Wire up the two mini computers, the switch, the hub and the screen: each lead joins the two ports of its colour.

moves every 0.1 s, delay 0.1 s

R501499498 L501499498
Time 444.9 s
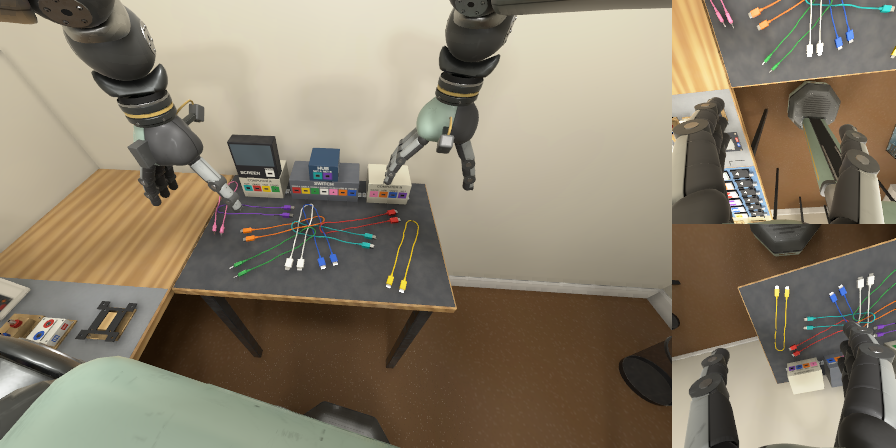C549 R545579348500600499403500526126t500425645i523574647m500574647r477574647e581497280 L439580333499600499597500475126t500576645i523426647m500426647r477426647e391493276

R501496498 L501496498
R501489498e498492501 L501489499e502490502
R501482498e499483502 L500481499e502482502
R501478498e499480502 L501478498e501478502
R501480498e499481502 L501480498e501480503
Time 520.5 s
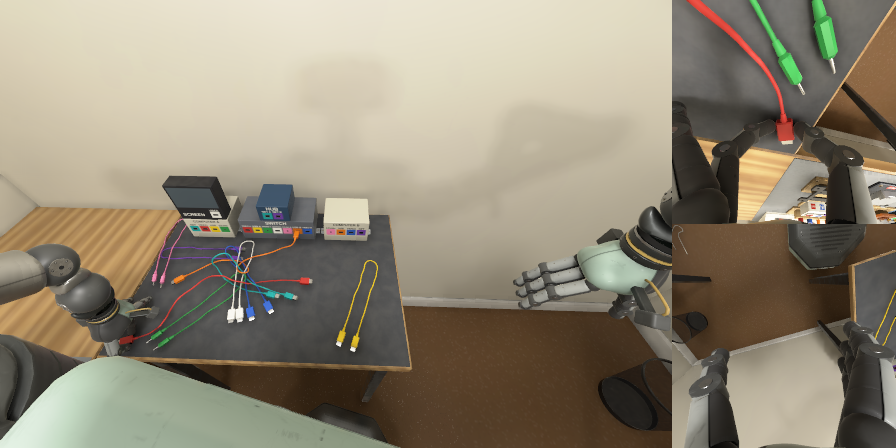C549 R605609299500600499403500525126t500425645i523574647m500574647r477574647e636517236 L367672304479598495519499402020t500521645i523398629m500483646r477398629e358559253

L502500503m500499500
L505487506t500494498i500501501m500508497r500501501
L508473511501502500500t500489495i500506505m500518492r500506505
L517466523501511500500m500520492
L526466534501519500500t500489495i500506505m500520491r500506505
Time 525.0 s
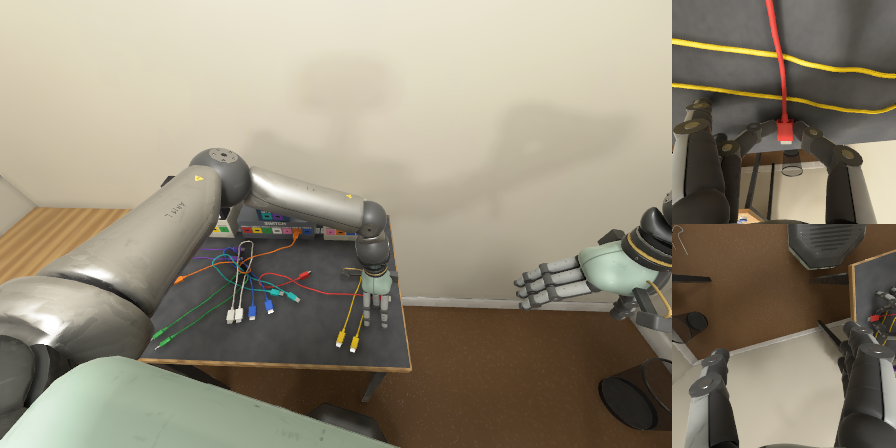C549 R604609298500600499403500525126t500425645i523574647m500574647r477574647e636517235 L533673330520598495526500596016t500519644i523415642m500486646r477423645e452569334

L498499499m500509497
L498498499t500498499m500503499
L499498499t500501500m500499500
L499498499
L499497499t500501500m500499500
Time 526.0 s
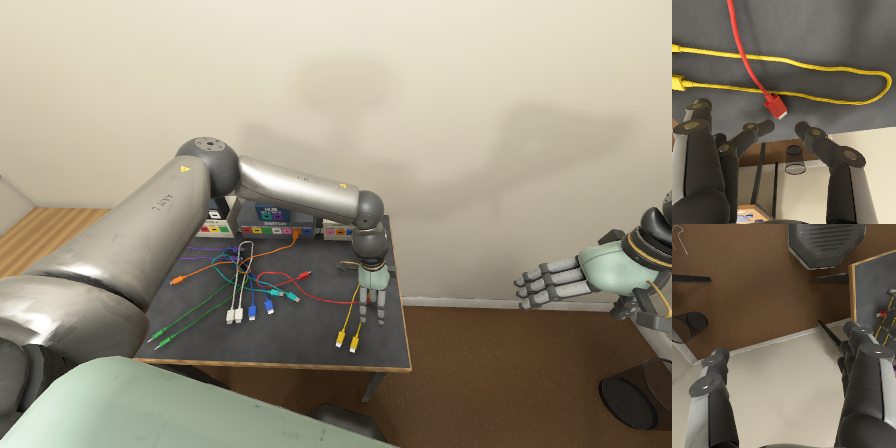C549 R604609298500600499403500525126t500425645i523574647m500574647r477574647e636517234 L529664329519598494531500595024t500522645i523414642m500481646r477421644e448565335

L441476494500520502500i500490493r500484490
L438482494500522502500i500491493m500499500r500488491
L436489493501523502500i500493494r500492493e452482490
L438496493501524502500i500495496r500492493
L437498493501526502500i500497497r500492493
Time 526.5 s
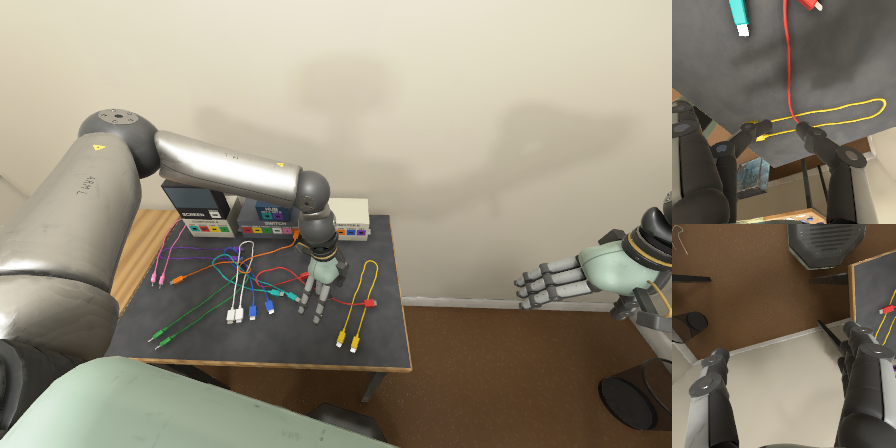C549 R604609298500600499403500525126t500425645i523574647m500574647r477574647e636517234 L497654327513599490566499575027t500523644i523401632m500479647r477404635e423553332

L436499493501526502500i500497497
L436500493502526502500
L436501493502525502500e455495474
L436506492502524501500e457497470
L437511493502523501500e456503466
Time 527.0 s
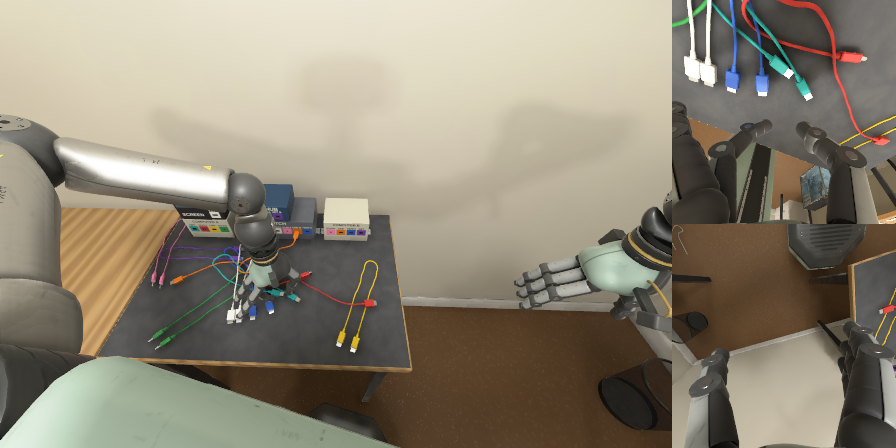C549 R604609298500600499403500525126t500425645i523574647m500574647r477574647e636517234 L462654324505599489593500536027t500523644i523398629m500479647r477399630e396550320

L438516493502522501500e458515462
L441520493502519501500e462518461
L453523495501512501500e475515468
L465523496501506501500e485514478
L482514498501503501500e493510489
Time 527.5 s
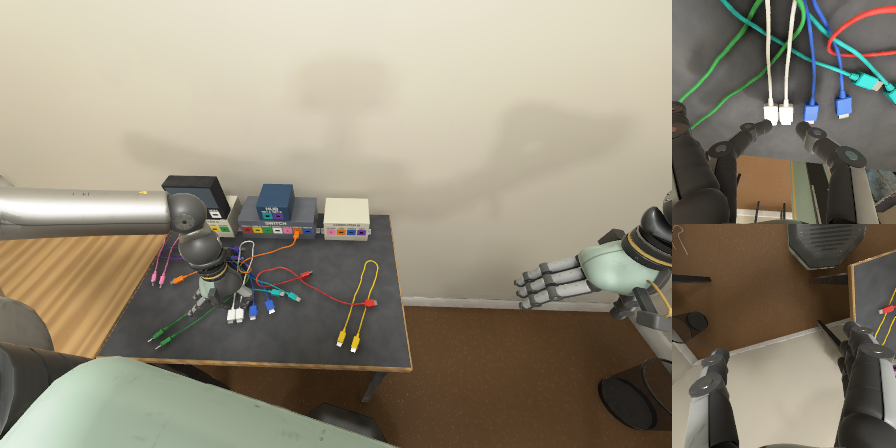C549 R605609298500600499403500525126t500425645i523574647m500574647r477574647e637517235 L432665321501600491600500505027t500523644i523398629m500479647r477399630e375555300

L495504499e500503499
L500500499500500500500
hold
hold
hold
hold
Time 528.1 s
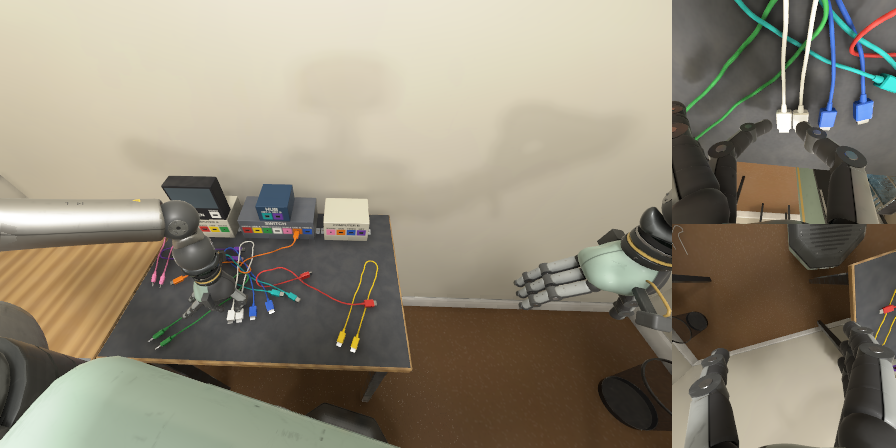C549 R604609298500600499403500525126t500425645i523574647m500574647r477574647e636517235 L429667321500600491600500503027t500523644i523398629m500479647r477399630e373558296

L502499499
hold
L501500499
hold
L500499499
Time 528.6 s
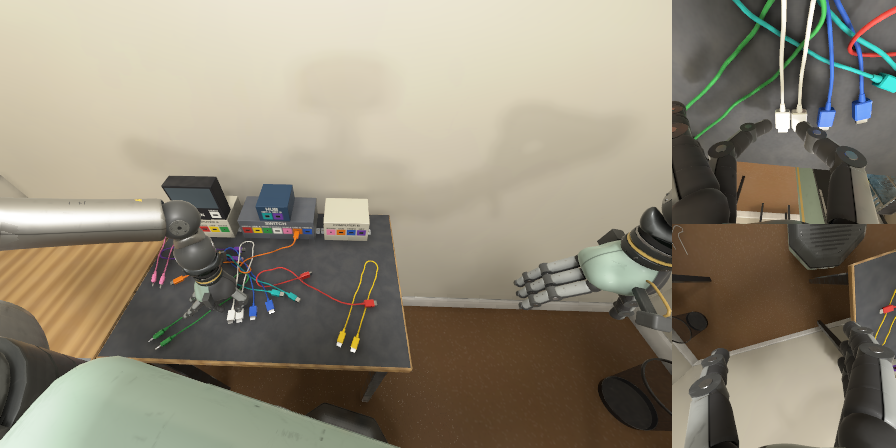C549 R604609298500600499403500525126t500425645i523574647m500574647r477574647e636517235 L429667320500600491600500503027t500523644i523398629m500479647r477399630e373558297

hold
L499499502500501500500
L495498506500502500500
L493500510500503500500
L492504511500503500500
L494508508501503500500
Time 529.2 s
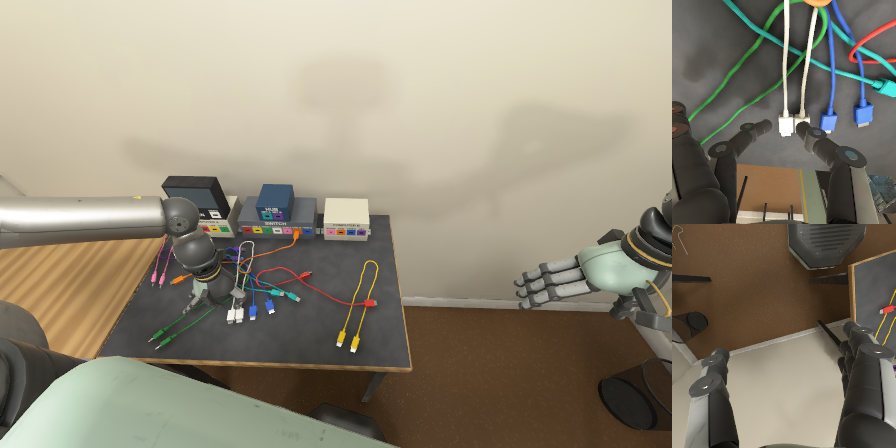C549 R604609298500600499403500525126t500425645i523574647m500574647r477574647e636517235 L428667323500600491600500501027t500523644i523398629m500479647r477399630e373558297

L497511503
L506510500
L517505501
L515500500
L500499495
